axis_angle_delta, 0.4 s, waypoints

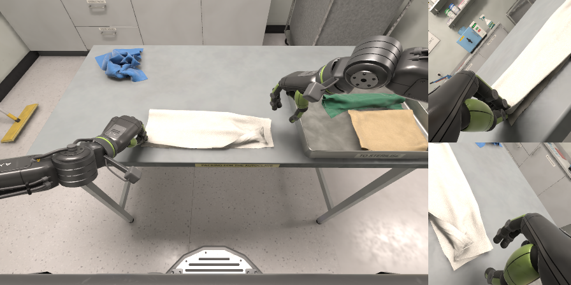R 471 -185 932, 0 0 -100, 83 55 0, 40, tips 15 19 124, 24 74 125, 7 74 125, -10 40 66, -22 39 59. L 451 213 839, 42 -1 -91, -85 34 -40, 0, tips 15 -44 124, 24 -50 126, 6 -47 125, -10 -43 56, -22 -42 51. Base. Head 0 55. Camera 94 0 1330, 57 0 -82, 0 -100 0

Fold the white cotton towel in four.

right position: 0.4 0.6 -0.4; rotation: 0.00 0.35 -0.94 11.5; gripper: 4.0; thumb: 0.0 0.0 0.0; index: 0.0 0.0 0.0; middle: 0.0 0.0 0.0; ring: 0.0 0.0 0.0; little: 0.1 0.1 0.0
left position: 0.0 0.0 0.0; thumb: 0.3 -2.8 -1.5; index: -0.5 1.5 -0.7; middle: -0.2 1.3 -0.8; ring: 0.0 0.0 0.0; little: 0.0 0.0 0.0
base: 0.0 0.0 0.0
